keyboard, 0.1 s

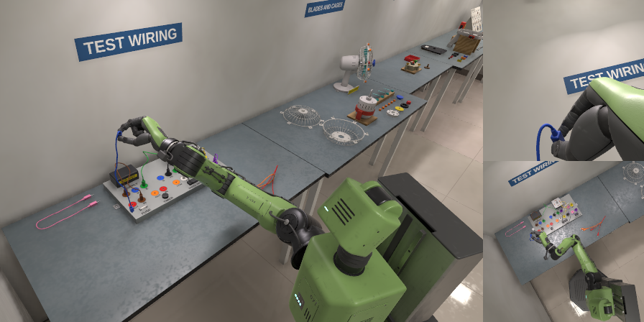R -293 521 770, -94 33 10, -13 -62 78, 1, tips 16 35 124, 16 57 125, 7 45 62, -10 44 55. Base. Camera 957, 5 61 79, 100 -9 0

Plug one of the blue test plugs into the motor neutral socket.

> x1
